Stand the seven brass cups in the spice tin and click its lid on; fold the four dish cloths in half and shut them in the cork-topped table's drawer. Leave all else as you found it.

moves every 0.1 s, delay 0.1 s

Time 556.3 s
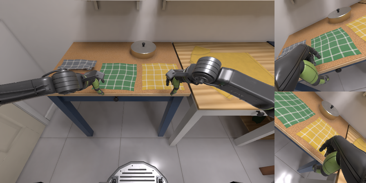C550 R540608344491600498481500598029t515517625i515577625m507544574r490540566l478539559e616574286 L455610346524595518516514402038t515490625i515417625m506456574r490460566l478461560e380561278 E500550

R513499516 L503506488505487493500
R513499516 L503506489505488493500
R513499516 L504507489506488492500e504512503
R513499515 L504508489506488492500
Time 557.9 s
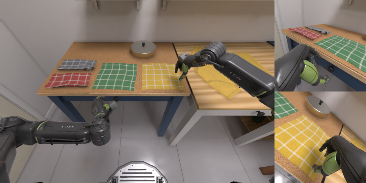C550 R557610372491600499482500598029t515517625i515577625m507544574r490540566l478539559e612574290 L463630335527565571585519451038t515490625i515417625m506456574r490460566l478461560e399601279 E500550

R505502514 L504515499506488493500e520530486
R504501514 L504513500505489494500e519527485
R505502514 L503512501504491495500e517523485
R505502514 L502511503504492495500e516520486
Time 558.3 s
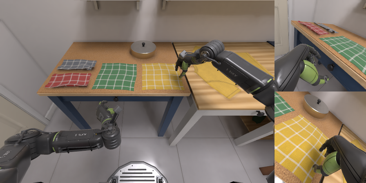C550 R559611379491600499482500598029t515517625i515577625m507544574r490540566l478539559e609574293 L465636335520557579594513467038t515490625i515417625m506456574r490460566l478461560e407612273 E500550

R505502513 L502510504504492495500e516518487
R504501512 L502510506504492495500e518518487
R503501510 L503510508504493495500e519517487
R503500509 L502511511504493496500e520515489
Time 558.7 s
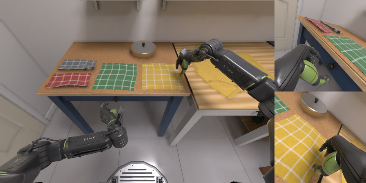C550 R561613384491600499482500598029t515517625i515577625m507544574r490540566l478539559e606574295 L465641338514551585597508479038t515490625i515417625m506456574r490460566l478461560e414620267 E500550

R503500508 L501511514504492496500e522513491
R502500507 L501510516504492495500e522512492
R502500505 L501509516503494496500e521510493
R501499503 L500507513502495497500e517508495
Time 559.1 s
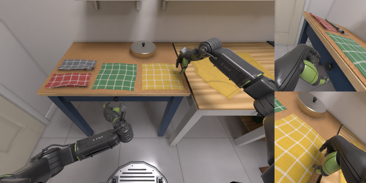C550 R562613388491600499482500598029t515517625i515577625m507544574r490540566l478539559e604574297 L466645344508546588599503489038t515490625i515417625m506456574r490460566l478461560e421624265 E500550

R500499502 L500504508502497498500e512505497
L500502503e506503498
R499498500
hold
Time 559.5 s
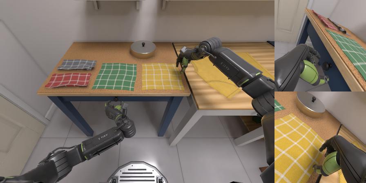C550 R563614389491600499482499598029t515517625i515577625m507544574r490540566l478539559e603574298 L466647348505544590600500494038t515490625i515417625m506456574r490460566l478461560e427626263 E500550

hold
hold
hold
L499499500
R498499498 L498498500
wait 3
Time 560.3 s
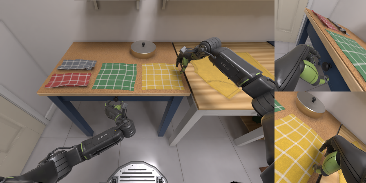C550 R562614389491600499482499598029t515517625i515577625m507544574r490540566l478539559e604574298 L466647348505544590600500494038t515490625i515417625m506456574r490460566l478461560e426626263 E500550

L499502503500498499500
L499504507500497499500e511502500
L499504509500497500500e514503499
L499505508500497500500e513503499
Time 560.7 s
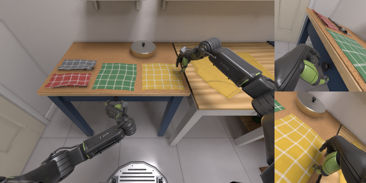C550 R562614389491600499482499598029t515517625i515577625m507544574r490540566l478539559e604574297 L465649351502544590600500497038t515490625i515417625m506456574r490460566l478461560e430627263 E500550

L499504508500498500500
L499502508
L499501508
L500501508
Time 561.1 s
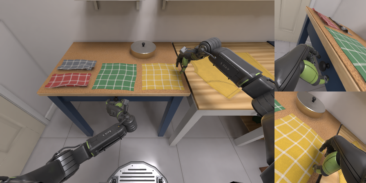C550 R562614389491600499482500598029t515517625i515577625m507544574r490540566l478539559e604574297 L465650354501544590600500499038t515490625i515417625m506456574r490460566l478461560e432627264 E500550

L499501507
L499500506
hold
hold
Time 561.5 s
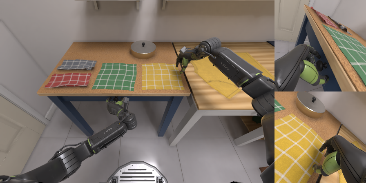C550 R562614389491600499482499598029t515517625i515577625m507544574r490540566l478539559e604574297 L465651357501544590600500499038t515490625i515417625m506456574r490460566l478461560e434627266 E500550

hold
Lt500495500i500506500
hold
Lt500495500
Lt500496500i500505500
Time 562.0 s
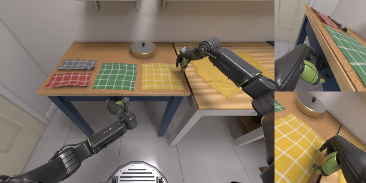C550 R562614389491600499482499598029t515517625i515577625m507544574r490540566l478539559e604574297 L465651357501544590600500499032t515486625i515422625m506456574r490460566l478461560e434627266 E500550

Lt500497500i500504500
Lt500496500i500504500
Lt500496500i499504500
Lt500496500i499504500
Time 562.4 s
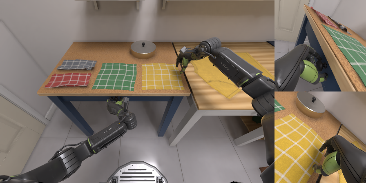C550 R562614389491600499482499598029t515517625i515577625m507544574r490540566l478539559e604574297 L465651357501544590600500499024t515481625i515427625m506456574r490460566l478461560e434627266 E500550

Lt500495500i500504500
Lt500495500i500504500
Lt500495500i500504500
Lt500495500i500504500
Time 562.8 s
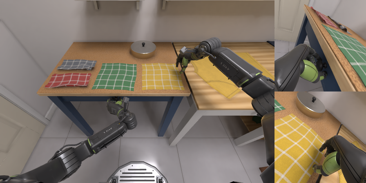C550 R562614389491600499482499598029t515517625i515577625m507544574r490540566l478539559e604574297 L465651357501544590600500499017t515476625i515432625m506456574r490460566l478461560e434627266 E500550

Lt500495500i500505500
Lt500499500i500505500
Lt500492498i501506498r500500499l501500499
Lt501478493i503519493m500500497r500500497l501500498
Lt504466486i506531486l501500497
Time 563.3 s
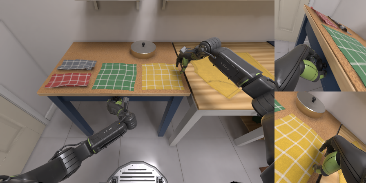C550 R562614389491600499482499598029t515517625i515577625m507544574r490540566l478539559e604574297 L465651357501544590600500499012t515473625i515435625m506456574r490460566l479461560e434627266 E500550

L499499499500499500500t504461482i506534483m500500497r500500497
R499498499 Lt505462481i507533482m500500497r500500497l500500497
Li507534482m500500497r500500497
Lt504463481m500500497r500500497l500500498
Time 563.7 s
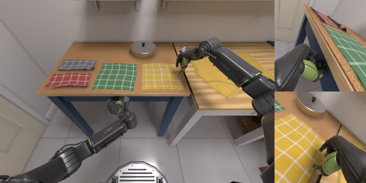C551 R562614389491600499482500598029t515517625i515577625m507544574r490540566l478539559e603574297 L465651358501544590600500499005t516468623i516439623m507456570r490460562l479460556e434627266 E500550

Lm500500497r500500497l501499498
hold
L498499495m500500497r500499497l500499498
L498499492
L498499488m500500497l500500498
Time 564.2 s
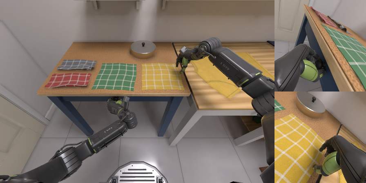C551 R562614389491600499482500598029t515517625i515577625m507544574r490540566l478539559e603574297 L465651357501544590600500499005t516468623i516439623m507456566r490460558l479459553e434627266 E500550

L498499485
L498499482m500499498r500499499l500499499
L498499480
L499499480
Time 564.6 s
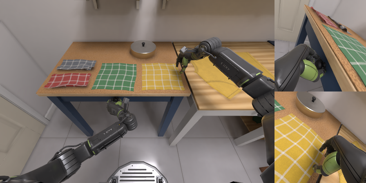C551 R562614388491600499482500598029t515517625i515577625m507544574r490540566l478539559e604574296 L465651354501544590600500499006t516468623i516439623m507456563r490459557l478459551e433628262 E500550

L499499482r499499499
L498499484e500504488
L498499486e502505486
L499499486e502505487
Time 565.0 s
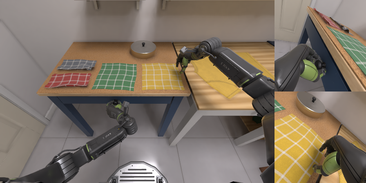C551 R562614389491600499482499598029t515517625i515577625m507544574r490540566l478539559e604574297 L465651350501544590600500499006t516468623i516439623m507455563r490458556l478458551e433629260 E500550

L499499486
L498499488
hold
hold
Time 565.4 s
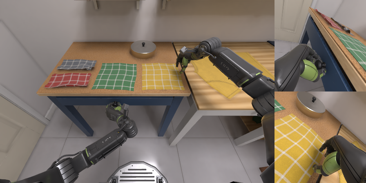C551 R562614389491600499482500598029t515517625i515577625m507544574r490540566l478539559e604574297 L465651347501544590600500499006t516468623i516439623m507455563r490458556l478458551e433630257 E500550

hold
L499499489
L499499483
L499499477e499504482
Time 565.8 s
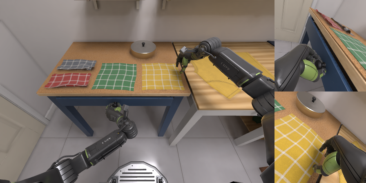C551 R562614389491600499482500598029t515517625i515577625m507544574r490540566l478539559e604574297 L465651345501544590600500499006t516468623i516439623m507455563r490458556l478458551e432630255 E500550

L498499474e501506476
L498499472
L498500473
L498500474e500503478
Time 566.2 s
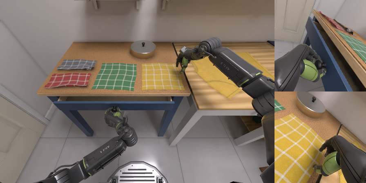C551 R562614389491600499482500598029t515517625i515577625m507544574r490540566l478539559e603574297 L465651337501544590600500499006t516468623i516439623m507455563r490458556l478458551e432632249 E500550

L498500474e503503473
L498500473
L498500473
L498500473e500501477
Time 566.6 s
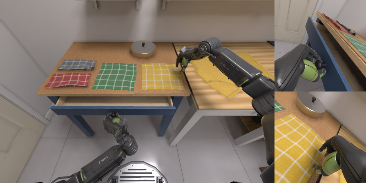C551 R562614389491600499482499598029t515517625i515577625m507544574r490540566l478539559e603574297 L466651327501544590600500499006t516468623i516439623m507455563r490458556l478458551e432633238 E500550

L498500473e503501472
L498500473e502500474
L498500473e498498480
L498500473e496498482
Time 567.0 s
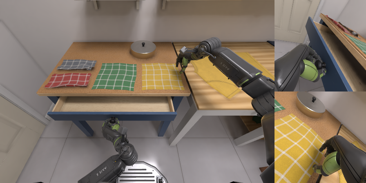C551 R562614389491600499482500598029t515517625i515577625m507544574r490540566l478539559e603574297 L466651319501544590600500499006t516468623i516439623m507455563r490458556l478458551e433633229 E500550

L498500474e499498478
L498500478e503498477
L498500482e503497481
L498500488e502498488
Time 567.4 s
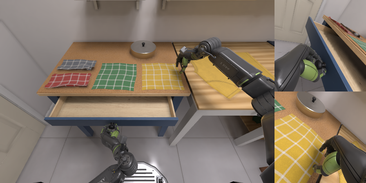C550 R562614389491600499482500598029t515517625i515577625m507544574r490540566l478539559e603574298 L466651312501544590600500499006t516468623i516439623m507455563r490458556l478458551e433632223 E500550

hold
hold
hold
L498500490
L498500486
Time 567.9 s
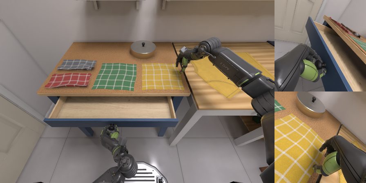C551 R562614389491600499482500598029t515517625i515577625m507544574r490540566l478539559e603574297 L466651311501544590600500499006t516468623i516439623m507455563r490458556l478458551e433632220 E500550

L498500482
L498500481
L498500480
L498500481
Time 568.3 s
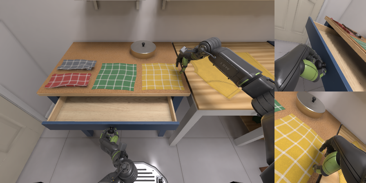C550 R562614389491600499482500598029t515517625i515577625m507544574r490540566l478539559e603574297 L466651305501544590600500499006t516468623i516439623m507455563r490458556l478458551e432631216 E500550

L498500481
L498500481
L498500482
L498500485
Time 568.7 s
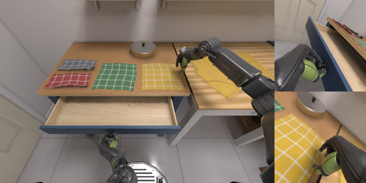C550 R562614389491600499482500598029t515517625i515577625m507544574r490540566l478539559e603574298 L466651300501544590600500499006t516468623i516439623m507455563r490458556l478458551e431629213 E500550

L498500489
hold
hold
hold
L499500491
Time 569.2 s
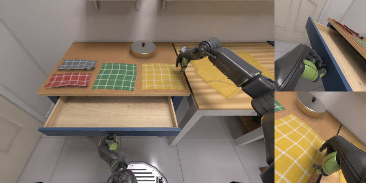C550 R562614389491600499482500598029t515517625i515577625m507544574r490540566l478539559e603574298 L466651299501544590600500499006t516468623i516439623m507455563r490458556l478458551e431629212 E500550

L499500487
L498500484
L498500483
L499500484e502495484
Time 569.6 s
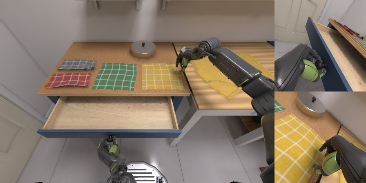C550 R562614389491600499482500598029t515517625i515577625m507544574r490540566l478539559e603574298 L466651295501544590600500499006t516468623i516439623m507455563r490458556l478458551e430628209 E500550

L499500484e504494482
L499499484e502494485
L498499484
L498500485
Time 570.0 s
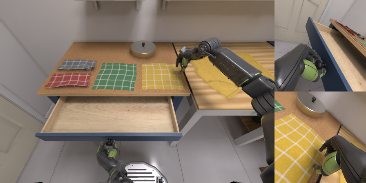C550 R562614389491600499482500598029t515517625i515577625m507544574r490540566l478539559e603574298 L466651291501544590600500499006t516468623i516439623m507455563r490458556l478458551e431626204 E500550

L499500486
L499499489
hold
hold
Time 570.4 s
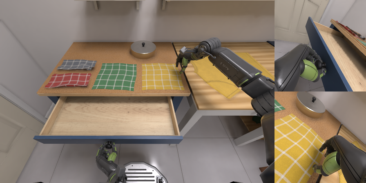C550 R562614389491600499482500598029t515517625i515577625m507544574r490540566l478539559e603574298 L466651289501544590600500499006t516468623i516439623m507455563r490458556l478458551e431626203 E500550

hold
Lt502480493i503518493
Lt500501500i500501500
Lt500502500i500498500
L499499495t500503500i500496500
Lt499511500i499489501m500501503r500501502l500501501
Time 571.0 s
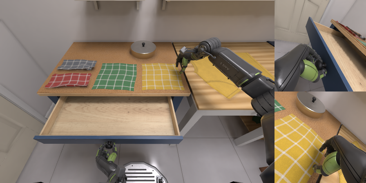C550 R562614389491600499482499598029t515517625i515577625m507544574r490540566l478539559e603574298 L466651288501544590600500499012t517472624i516435624m507455563r490458556l478458551e431626203 E500550

Lt499519500i499480501m500501507r501503503l500500503
Lt499518500i499479500m500501508r500501506l500501504
Lt499508500i499491500m500500506r500501504
Lt499500500i500501500m499500505r500500503l501502504
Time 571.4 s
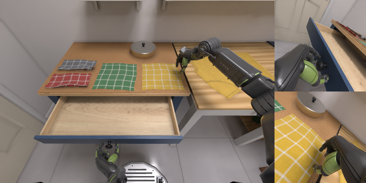C550 R562614390491600499482499598029t515517625i515577625m507544574r490540566l478539559e603574298 L466651288500544590600500499040t515490624i515414625m507456571r490460561l478459555e431625203 E500550

Lr500500502
Lr500500502l501501503
Lm500500501r500500502
Lr500500502l500500502
Lr500500502
hold
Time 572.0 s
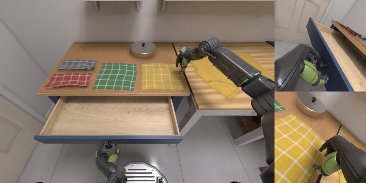C550 R562614390491600499482499598029t515517625i515577625m507544574r490540566l478539559e603574298 L466651288500544590600500499035t515488624i515419625m506457574r490460565l479461559e431625203 E500550

Le497502505
Le493504512
Le490505517
Rt500495500i500504500 L499498499
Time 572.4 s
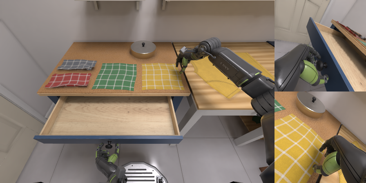C550 R562614390491600499482499598029t515517625i515577625m507544574r490540566l478539559e603574298 L466650288500544590600500500035t515488624i515419625m506457574r490460566l478461560e428627207 E500550

L500495496
L500490494501500500500e501497491
L500484496503501500500e502496489
L499481499504501500500
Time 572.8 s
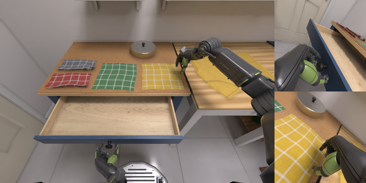C550 R562613390491600499482499598035t515512625i515581625m507544574r490540566l478539559e603574298 L467646286501543591600500499035t515488624i515419625m506457574r490460566l478461560e428626205 E500550

L499478500505502499500
L499475502506503500500e488501512
L499472505508503500500e482504525
R499500501 L499472513506504501500e485506530
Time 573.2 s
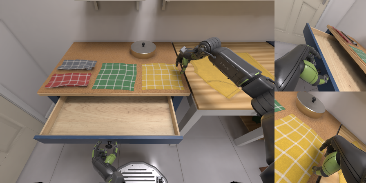C550 R562614390491600499482499598035t515512625i515581625m507544574r490540566l478539559e603574298 L467636288504534594600500495035t515488624i515419625m506457574r490460566l478461560e424626209 E500550

L501475526501506503500
L504478537498508505500e507507515
L506478543496509506500e515507511
R500498499 L507478544494510507500
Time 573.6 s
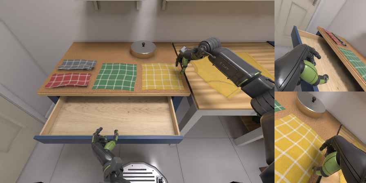C550 R562614390491600499482499598035t515512625i515581625m507544574r490540566l478539559e603574298 L468626302512537592599506485035t515488624i515419625m506457574r490460566l478461560e425629217 E500550

L508480541493512508500
R500499500 L510483537493514509500
L510485532493514509500
R499499500 L510487529493514509500e500502534
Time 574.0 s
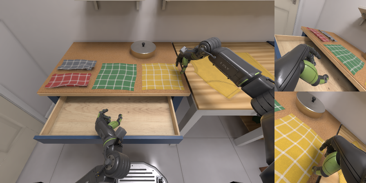C550 R563614390491600499482499598035t515512625i515581625m507544574r490540566l478539559e603574298 L473619318523549584592516465035t515488624i515419625m506457574r490460566l478461560e428632230 E500550

L511489526493514510500e499500535
L511489524493513510500e500498535
L511489523492513509500
R500499499 L511490523492514509500
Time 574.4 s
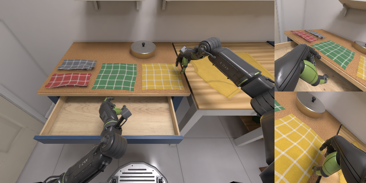C550 R563614390491600499482499598035t515512625i515581625m507544574r490540566l478539559e603574298 L478616329532562572581523446035t515488624i515419625m506457574r490460566l478461560e428631245 E500550

L511490523493514509500
R500498500 L511489524493514510500
L511490524493514510500
L511490524493514509500e502487539
